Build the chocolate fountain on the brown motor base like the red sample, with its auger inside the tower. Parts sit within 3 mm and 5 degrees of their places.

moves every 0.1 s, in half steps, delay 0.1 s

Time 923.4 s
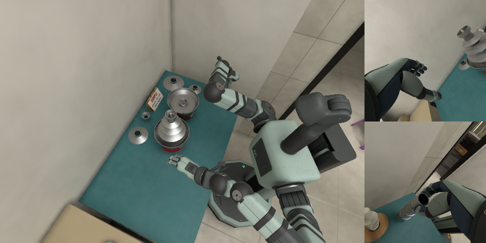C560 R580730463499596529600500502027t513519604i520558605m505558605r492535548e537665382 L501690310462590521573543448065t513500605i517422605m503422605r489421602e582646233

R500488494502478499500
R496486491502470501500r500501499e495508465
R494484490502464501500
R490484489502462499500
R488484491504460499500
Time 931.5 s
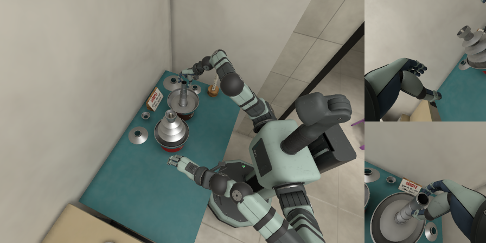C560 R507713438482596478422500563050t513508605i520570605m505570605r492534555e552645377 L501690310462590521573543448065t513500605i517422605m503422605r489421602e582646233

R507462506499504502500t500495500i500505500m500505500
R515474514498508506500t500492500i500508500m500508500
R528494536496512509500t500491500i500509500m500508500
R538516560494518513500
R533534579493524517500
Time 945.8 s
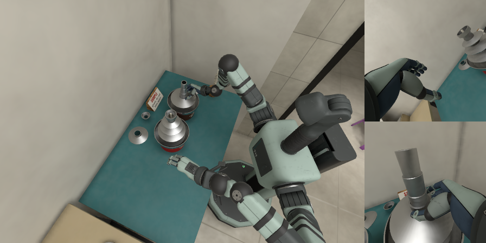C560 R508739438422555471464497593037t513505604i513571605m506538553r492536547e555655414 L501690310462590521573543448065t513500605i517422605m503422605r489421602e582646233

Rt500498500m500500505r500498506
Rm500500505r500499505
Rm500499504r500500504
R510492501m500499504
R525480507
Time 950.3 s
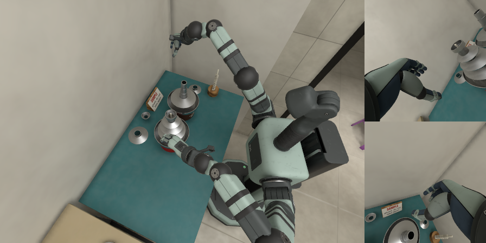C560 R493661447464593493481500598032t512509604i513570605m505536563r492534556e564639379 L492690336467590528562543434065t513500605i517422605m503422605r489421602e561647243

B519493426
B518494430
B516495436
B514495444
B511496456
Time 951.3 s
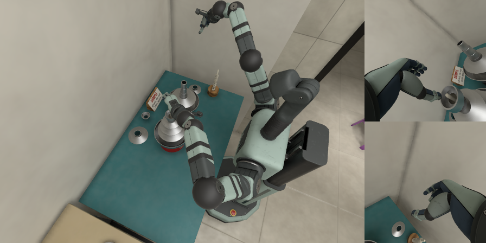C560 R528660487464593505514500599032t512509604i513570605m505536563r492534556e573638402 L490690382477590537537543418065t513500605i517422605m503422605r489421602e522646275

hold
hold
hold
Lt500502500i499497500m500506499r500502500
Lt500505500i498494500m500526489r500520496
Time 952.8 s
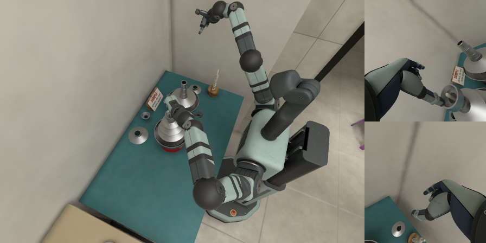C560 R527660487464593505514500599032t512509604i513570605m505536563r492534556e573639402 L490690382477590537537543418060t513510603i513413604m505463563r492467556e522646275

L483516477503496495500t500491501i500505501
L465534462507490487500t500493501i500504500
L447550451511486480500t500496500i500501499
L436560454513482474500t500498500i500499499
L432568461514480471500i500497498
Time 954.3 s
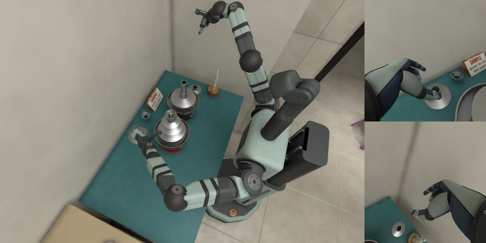C560 R527660487464593505514500599032t512509604i513570605m505536563r492534556e573638402 L447745376508576564590523462045t513500605i513421605m505463563r492466555e499683278

L454590527517478475500
L456586526516480477500
L466566520513482481500
L476546512511486482500
L486522505510488486500
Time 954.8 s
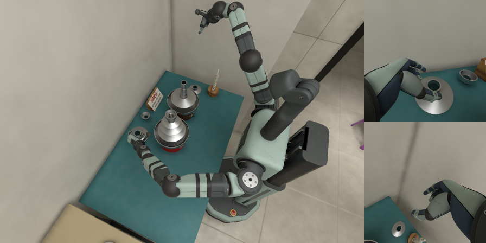C560 R527660487464593505514500599032t512509604i513570605m505536563r492534556e573638402 L435767383512564576598505481045t513500605i513421605m505463563r492466555e495705294

L494506500507490489500
L496498499504494493500
hold
hold
hold
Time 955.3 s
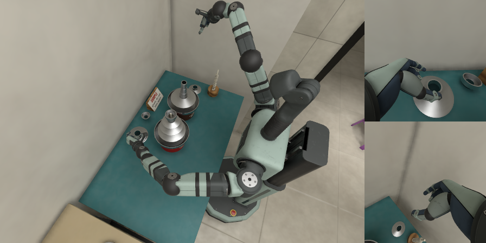C560 R527660487464593505514500599032t512509604i513570605m505536563r492534556e573638402 L434768384512561578599500485045t513500605i513421605m505463563r492466555e495706294

hold
hold
L504496499
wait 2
L501500502
L503510513
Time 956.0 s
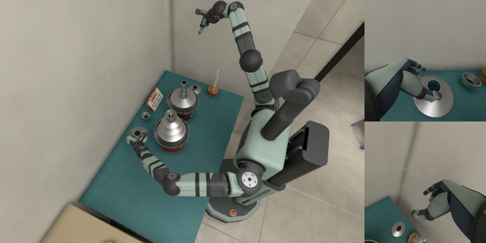C560 R527660487464593505514500599032t512509604i513570605m505536563r492534556e573638402 L434768384512561578599500485045t513500605i513421605m505463563r492466555e495706294

L504522524501498502500
L504534524
L502542517t500499500i500502500
L502538509
L501528502t500494501i500506501m500500499r500500499
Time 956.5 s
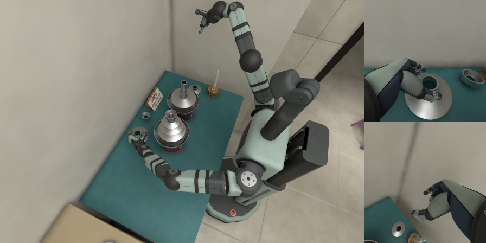C560 R527660487464593505514500599032t512509604i513570605m505536563r492534556e573638402 L434776389511561579599501486045t513500605i513422605m505463563r492466555e496712300

L502514499t500499500i500501500m501500500r499500500
Li500501500m501500500r500500501
Lt500496500i500505500m500500499r500500499
Lt500491500i500509500m500500497r500500497
Lt500487500i500513500r500500497
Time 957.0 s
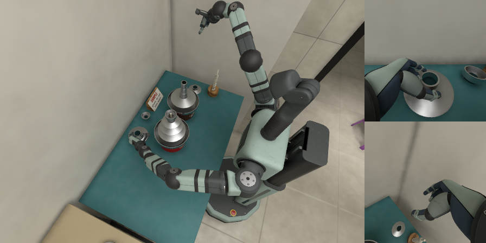C560 R527660487464593505514500599032t512509604i513570605m505536563r492534556e573638402 L434779389511560579599501486036t513494605i513429606m506463561r492466554e497715302

Lt500501500i500499500m500500501r500500501
Lt500502500i500499500
Lt500499499i500505499
Lt500491499i501513498m500500499r500500499
Lt500486498i501517497m500500497r500500497
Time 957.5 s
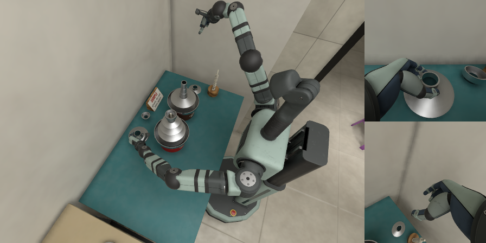C560 R527660487464593505514500599032t512509604i513570605m505536563r492534556e573638402 L434779389511560579599501486028t513490604i513436605m506463562r492466555e497715302

hold
L502494501t501484498i501515497m500500497r500500498
L502482501m500500497r500500498
L502466499r500500498
L503462497m500500497r500500498
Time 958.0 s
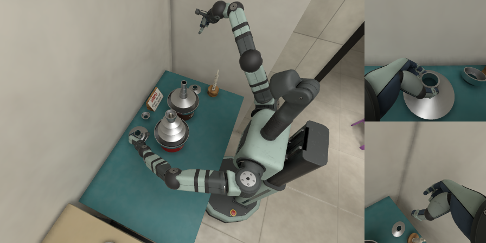C560 R527660487464593505514500599032t512509604i513570605m505536563r492534556e573638402 L434776389511561579599501486027t513490604i512437605m506463557r492466551e496713301

L502466499
L502480501m500500498r500499498
Lm500500498
hold
L502496499m500499498r500499498
hold
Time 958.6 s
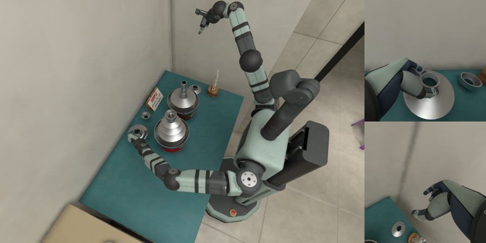C560 R527660487464593505514500599032t512509604i513570605m505536563r492534556e573638402 L434771389511561579599501486027t513490604i512437605m506463554r492465549e496710300

L502494499
L504478499e497496495
L506454502500502500500
L513428506500506500500
L524410512500508500500
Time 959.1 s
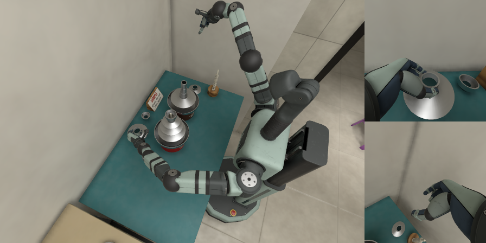C560 R527660487464593505514500599032t512509604i513570605m505536563r492534556e573639402 L435765389511560579599501485027t513490604i512437605m506462553r492465547e495704297

L538402520500510500500
L547402527500512500500
L551402534500514500500
L554408537498514499500t500485498r500499500
L558410540500514500500
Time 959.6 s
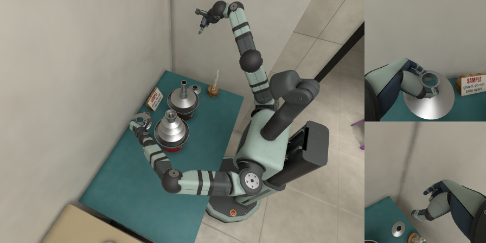C560 R527660487464593505514500599032t512509604i513570605m505536563r492534556e573639402 L446740396519561577597501475027t513490604i512437605m506462553r492465547e496687294

L560410541500514500500e510456509
L560412541500512500500
L559412542500510500500
L561414543500510500500
L564412546500510500500
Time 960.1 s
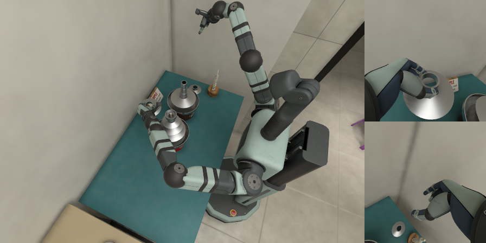C560 R527660487464593505514500599032t512509604i513570605m505536563r492534556e573639402 L461717407528561574594501465027t512490604i512437605m506462553r491464547e500674298

L564418546500506500500t501486499i502513498
L566420546500504500500
L570426549
L573430552t502487499i502513498
L579444554t502489499i502511498
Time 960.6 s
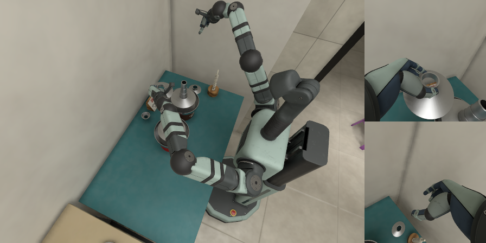C560 R527660487464593505514500599032t512509604i513570605m505536563r492534556e573639402 L479697420531561573592500461027t512490605i512437605m506462553r491464547e507662308

L585458555502496501500t501490499i501510498
L589490556502492501500t501491499i501509499e528486557
L586518552500490500500
L567540536500490500500t501490499i501510499
L546544522500492500500i501511498
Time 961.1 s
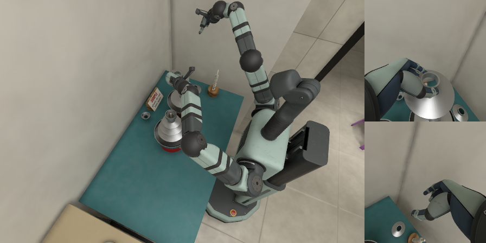C560 R528660488464593505514500599032t512509604i513570605m505536563r492534556e573638402 L501693435527561575594501466028t512490605i513437606m506462553r491464547e515657322

L528536510t501491499i501510498
L518524503500498500500t501492499i501509498
L511510499t501493500i500507499m500500501
Lt501490499i500509499
Lt501485498i501513497
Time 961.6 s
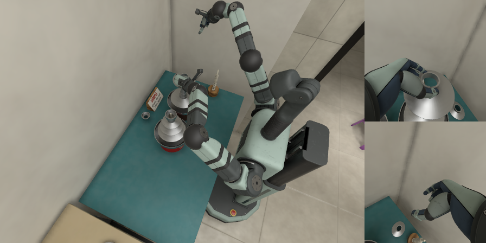C560 R527660488464593505514500599032t512509604i513570605m505536563r492534556e573638402 L506701437524561575595500469028t512491605i513437605m506462553r491464547e516659325

hold
Lt501488499i502512498m500500499
Lt501490499i501510498
L499498496
hold
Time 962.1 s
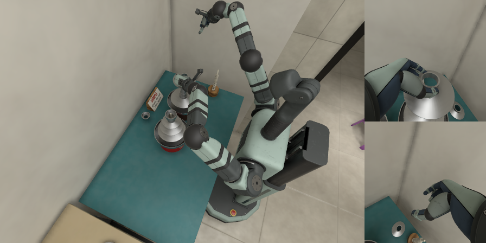C560 R527660488464593505514500599032t512509604i513570605m505536563r492534556e573638402 L506701437524561575595500469028t513490604i512437605m506462553r491464547e516659325

hold
L501498496t501488499
hold
Li502511498
L501506496
L502522494
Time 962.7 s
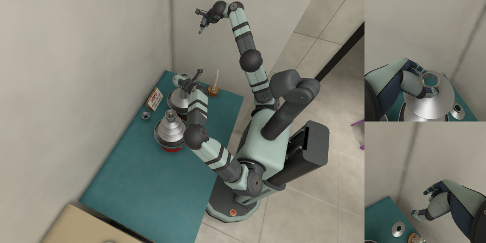C560 R528660488464593505514500599032t512509604i513570605m505536563r492534556e573638402 L506701437524561575595501469028t513490604i513437605m506462552r491464547e515659325

L502536494t500487499i501512498
L501542496i501513498
L501546496t501486498
L501550496t501487499
L501548496t501489499i501511498
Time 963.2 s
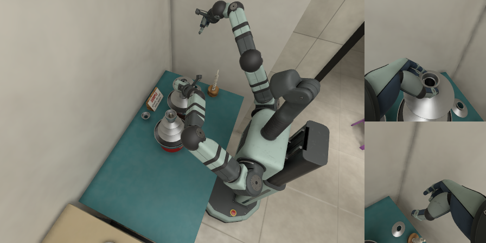C560 R527660488464593505514500599032t512509604i513570605m505536563r492534556e573638402 L506711437524561575595500469027t512489605i512437605m506462552r491464547e513663326

L501538496t501491499i501510498
L501530496t501493499i501508499
L501528496i501507499m500500501
L503532497r500501501
L502538499t501489499i501509498
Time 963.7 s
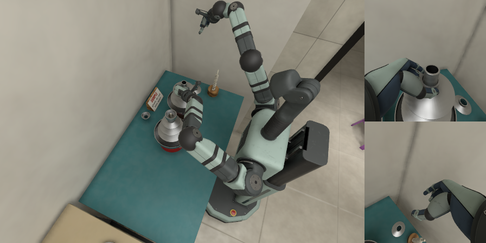C560 R528660488464593505514500599032t512509604i513570605m505536563r492534556e573638402 L506721436524561575595500469028t513490604i512437605m506462553r491464547e511668328

L501536498t501488499i501511498
L501526498r500499499
L501514496t501486499i502513498m500500499
hold
hold
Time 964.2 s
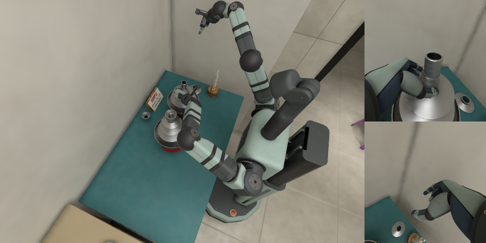C560 R528660488464593505514500599032t512509604i513570605m505536563r492534556e573638402 L506728436524561575595501469028t513490605i513437605m506462553r492463547e510672329

Lt500487499
Lt500489499i501511498
Lt500494499i500506499
Lt500499500i500499500
Lt500501500
Li500499500
Lt500501500i500499500
Li500499500
Lt500505500i500495500m500500501
Lt499507500i500491500m500501504r500501504
Lt499505500m500502506
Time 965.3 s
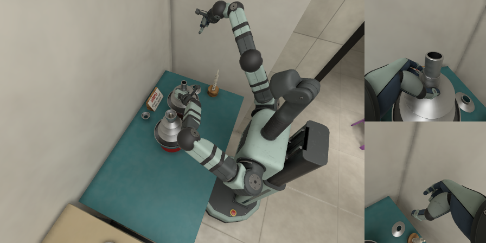C560 R527660488464593505514500599032t512509604i513570605m505536563r492534556e573638402 L506728436524561575595500469036t514495605i513431606m506463554r492464547e510672329

Lt499501500m500502506r500501504
L498492491t499498500i499498500m500500505r500501504
L494482478m500499504r500501504
L489470462r500501504e487486463
L489462449498500501500e488478451
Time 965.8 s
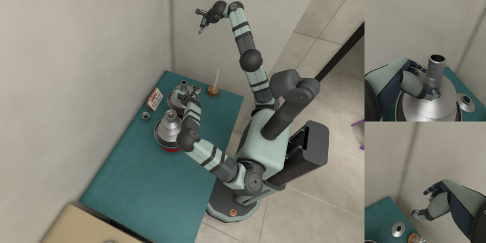C560 R527661488464593505514500599032t512509604i513570605m505536563r492534556e573638402 L505726434524561575595501469039t512496605i512426606m506464561r492465553e509671327

L488448451489500503500t500498500i500502500
L494430459478500506500t500496500i500503500
L496418468471500509500i500504500
L493410473468498510500t500501500i500499500
L484406473466498510500t501495500i501506500
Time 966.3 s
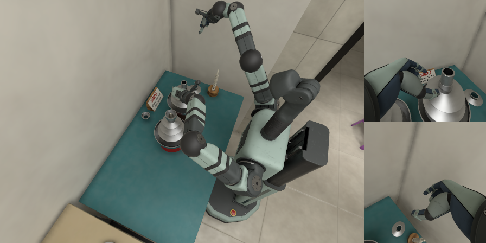C560 R528660488464593505514500599032t512509604i513570605m505536563r492534556e573638402 L501708422520576562595500469034t512493605i512429606m506463562r492466555e516654318

L479404470466500510500t500501500i500501500
L477410469468500510500t500498500i500502500
L480420472471500509500
L489436479477502508500
L496456484484502506500
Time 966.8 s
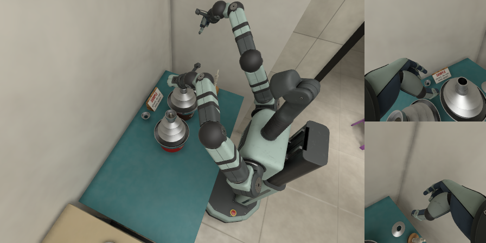C560 R527660488464593505514500599032t512509604i513570605m505536563r492534556e573639402 L496688415513590541595500469032t513492605i513431606m506463562r492466555e528644320

L499474489491500504500
L500488494
L501496496
hold
hold
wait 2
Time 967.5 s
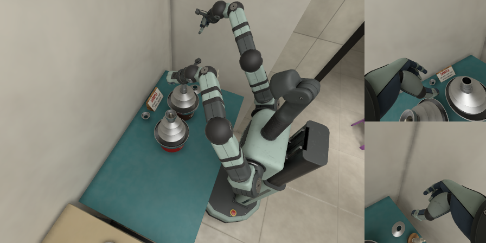C560 R527660488464593505514500599032t512509604i513570605m505536563r492534556e573639402 L496683414511593536595500469032t513491605i513431606m506463562r492466555e533642323

L503500497
hold
L501500496
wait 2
B499500503
B498501510
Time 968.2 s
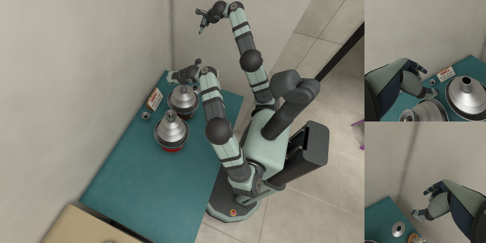C560 R527661487464593505514500599032t512509604i513570605m505536563r492534556e573639402 L496683414511593536595500469032t513491605i513431606m506463562r492466555e533642322

B495502522
B492503534
B489504545
B487505554
B485506563
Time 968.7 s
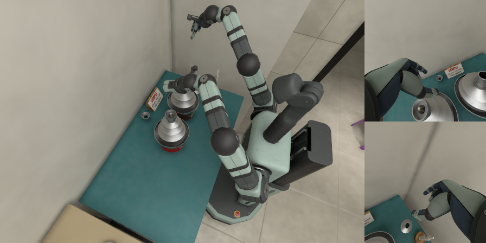C560 R511660472464593500500500600032t512509604i513570605m505536563r492534556e568638393 L490683395506593537598500482032t513491605i513431606m506463562r492466555e539642309

B484506569
B482507575
B482507578
B481507581
B481506579
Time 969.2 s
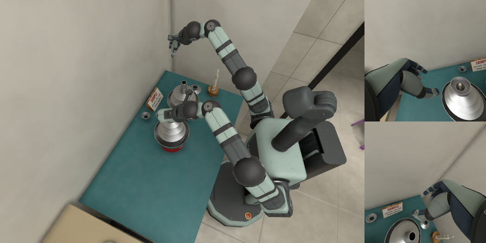C560 R487661438465593491476500597032t512509604i513570605m505536563r492534556e562638378 L486683358497593537600500507032t513491605i513431606m506463562r492466555e553642290

B481506577
B483506573
B484506568
B486506560
B488505551
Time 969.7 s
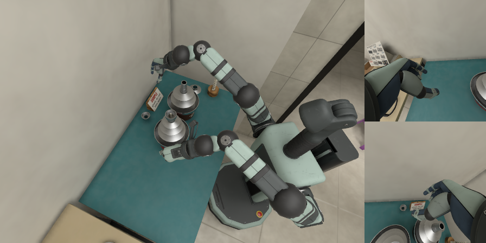C560 R472660397468593482451500587032t512509604i513570605m505536563r492534556e560639358 L492683319487593535594500533032t513491605i513431606m506463562r492466555e575642271

B491504542
B493503531
B496502519
hold
hold
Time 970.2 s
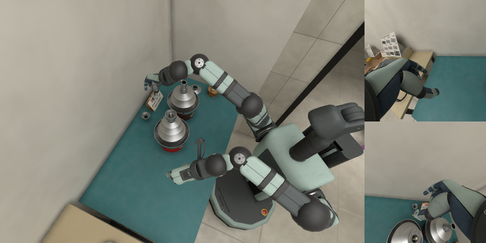C560 R469660377471593479441500581032t512509604i513570605m505536563r492534556e561639348 L498683302483593533590500544032t513491605i513431606m506463562r492466555e588642263

hold
hold
hold
hold
hold
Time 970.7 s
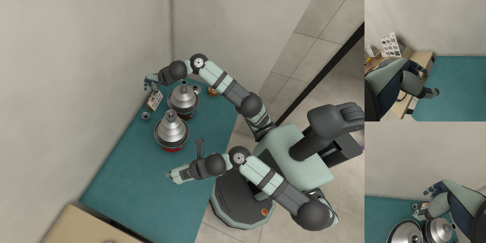C560 R469660377471593478441500581032t512509604i513570605m505536563r492534556e561639347 L498683303483593533590500544032t513491605i513431606m506463562r492466555e588642263

hold
hold
Rt500499500i500502500m500500501
Rt500495501i502507501m499501511
Rt500488500i504513500m499511528
Rt501485500i506514500m499536540
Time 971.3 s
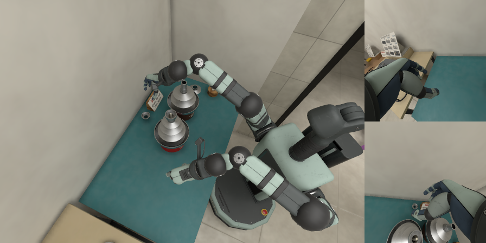C560 R469660377471593478441500581034t512507605i513572606m505536565r492534556e561639348 L498683303483593533590500544032t513491605i513431606m506463562r492466555e588642263

Rt500486498i505512498m501546531
Ri504508498m501541515
Rt500495499i502504499m501524502
Rm500512500
Rm500505500
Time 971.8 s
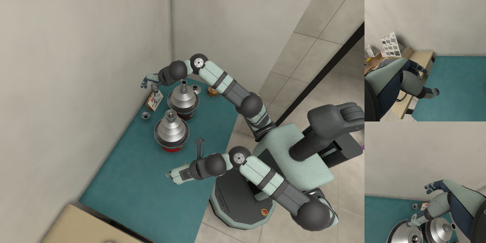C560 R469660377471593478441500581081t513490603i520590604m505586605r492534556e561639348 L498683303483593533590500544032t513491605i513431606m506463562r492466555e588642263

Ri500497501m500500499
R508502508t500504501i500494501m500495500
R516510525500502500500t500507501i500491501m500492500
R527520546t500509501i500490500m500490500
R534528567500504500500i500495500m500495500
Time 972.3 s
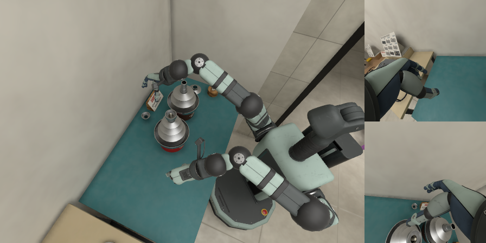C560 R471662381470593479442500581076t513494604i520582605m505583605r492534556e562638347 L498683302483593533590500544032t513491605i513431606m506463562r492466555e588642263

R541532581500506500500t500505500i500496500m500495500
R543536588502506499500t500503500i500499500m500499500
R544536590502508499500t500507501i500496500m500496500r500500499
R544536592502508499500t500502500i500499500m500499500
R544534590501508496500t500505500i500498500m500497500
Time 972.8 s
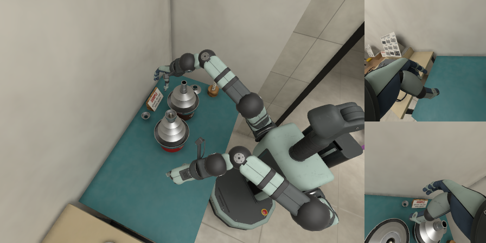C560 R480670401470593481445500584063t513501605i520576605m505578605r492534556e561638347 L498683303483593533590500544032t513491605i513431606m506463562r492466555e588642263

R546536593501510496500t500513500i500494501m500494500r500500498e478504529
R546536593502512499500t500499500i500501500m500499500r500500501e475506531
R544538590502512499500t500497500i500502500r500500501e477508533
R545540586502512499500
R545546586502514499500
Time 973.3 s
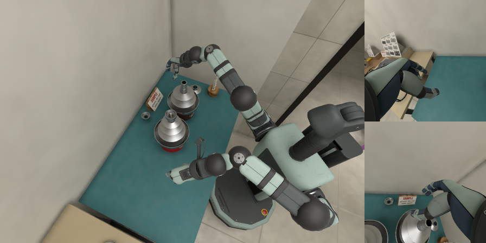C560 R492682428470594485454500589057t513505605i520575606m505575605r492534555e556639358 L498684303483593533590500544032t513491605i513431606m506463562r492466555e588642263

R545550582502516499500
R547554581501516498500
R544558576501516498500
R545566572502516501500
R544572568502518501500
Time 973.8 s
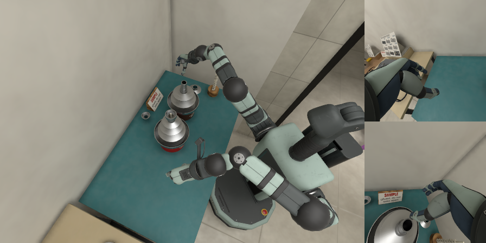C560 R503697450470595490467500594059t513504605i520576606m505575605r492534556e550642370 L498683303483593533590500544032t513491605i513431606m506463562r492466555e588642263

R543574563502518501500e468530543
R542578559502518501500e467534545
R541582554499518502500e471536548
R539586550499518502500
R539588548501518502500
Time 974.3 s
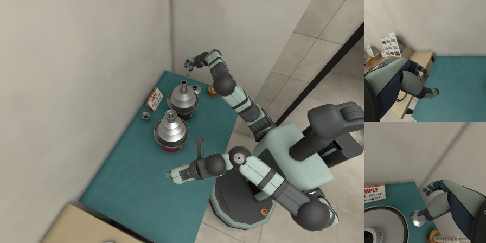C560 R513718466468595495482499598059t513504605i520576606m505575605r492534556e543651382 L498683302483593533590500544032t513491605i513431606m506463562r492466555e588642263

R538590543501518502500
R537592539499518502500
R536592536499518502500
R536594536499518502500
R536596534499518502500
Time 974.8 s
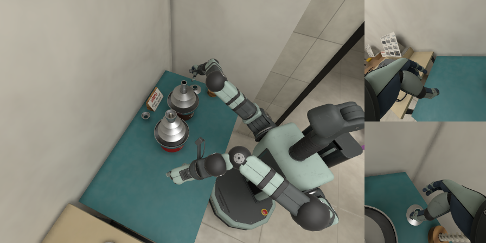C560 R523742478466594500499499600059t513504605i520576606m505575605r492534556e539662396 L498683303483593533590500544032t513491605i513431606m506463562r492466555e588642263

R537596532499520502500
R534586528499520502500
R529572522501518502500e495552534
R525550515501516502500e496540522
R520528509500514500500
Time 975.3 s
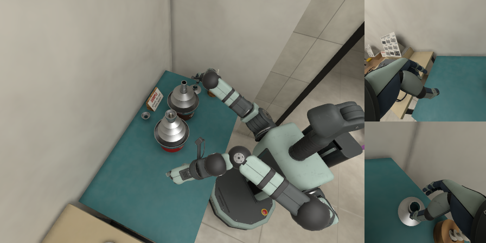C560 R530764485465594505514500599059t513504605i520576606m505575605r492534556e538674406 L498683303483593533590500544032t513491605i513431606m506463562r492466555e588642263

R511510505500510500500
hold
hold
hold
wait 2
R503496497
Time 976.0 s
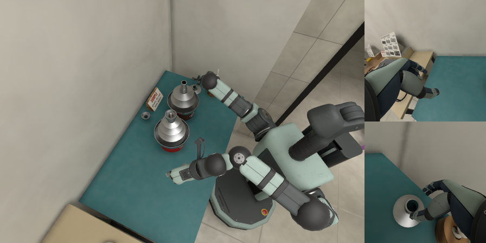C560 R532768487466594507521500598059t513504605i520576606m505575605r492534556e538677407 L498683303483593533590500544032t513491605i513431606m506463562r492466555e588642263

hold
hold
hold
R494512500
R489526501
R489538501
